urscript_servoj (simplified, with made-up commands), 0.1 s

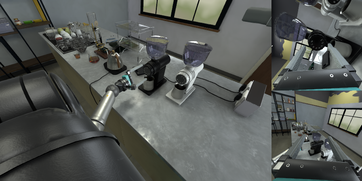R joints 50 10 -15 136 -120 81 10, 364 64 544, 44 89 -7, 90 -44 4, 80. L joints -3 16 35 87 -81 32 -147, 473 442 178, 100 4 0, 1 -45 -89, 80. Torso joints 424. Camera 65 60 576, 48 52 -70, 74 -68 0
right: servoj([0.8766, 0.1735, -0.2607, 2.3699, -2.0931, 1.4071, 0.1725])
right: rq_move(0)
left: servoj([-0.0608, 0.2812, 0.6055, 1.5212, -1.4067, 0.5599, -2.5601])
left: rq_move(0)
set_torso([0.424])

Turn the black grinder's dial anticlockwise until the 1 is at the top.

left: servoj([-0.0296, 0.2808, 0.5784, 1.5054, -1.4327, 0.5303, -2.5604])
